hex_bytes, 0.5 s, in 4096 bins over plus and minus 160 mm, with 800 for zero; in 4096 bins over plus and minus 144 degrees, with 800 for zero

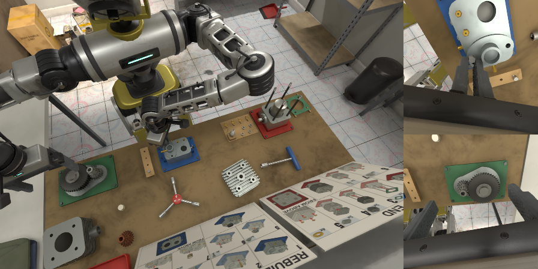R -409 511 132, 0 100 0, -88 0 -47, 110. L -140 652 304, 0 100 0, -24 0 -97, 9. Base. Camera 736, 0 89 45, 100 1 0

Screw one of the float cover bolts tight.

8008008008008008000008377A7801800800B41F30800800800
